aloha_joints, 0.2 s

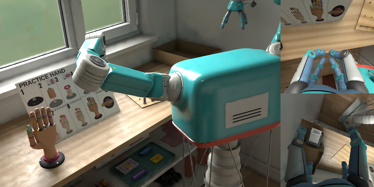R joints 130 78 -93 92 -57 105 131, 438 -324 328, 0 0 -100, 0 100 0, 126, tips 0 -73 123, 72 0 123, 0 72 123, -72 0 123. L joints 71 132 -52 130 -51 84 -8, 263 434 211, 4 -12 -99, 87 -48 9, 16, tips 0 15 123, 15 0 123, 0 -15 123, -14 0 123. Torso joints 298. Base. Camera -936 692 797, 84 -28 -46, -35 -93 -7
[1.231, 2.310, -0.900, 2.266, -0.884, 1.468, -0.141, 0.13, 0.000, 0.015, 0.123, 0.015, 0.000, 0.123, 0.000, -0.015, 0.123, -0.014, 0.000, 0.123, 2.264, 1.362, -1.627, 1.601, -0.999, 1.833, 2.293, 1.00, 0.000, -0.073, 0.123, 0.072, 0.000, 0.123, 0.000, 0.072, 0.123, -0.072, 0.000, 0.123, 0.298, 0.000, 0.000, 0.000]

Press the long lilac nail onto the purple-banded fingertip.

[1.194, 2.128, -0.774, 2.332, -0.942, 1.463, 0.097, 0.13, 0.000, 0.014, 0.123, 0.014, 0.000, 0.123, 0.000, -0.015, 0.123, -0.014, 0.000, 0.123, 2.264, 1.361, -1.627, 1.598, -0.999, 1.834, 2.292, 1.00, 0.000, -0.073, 0.123, 0.072, 0.000, 0.123, 0.000, 0.072, 0.123, -0.072, 0.000, 0.123, 0.298, 0.000, 0.000, 0.000]
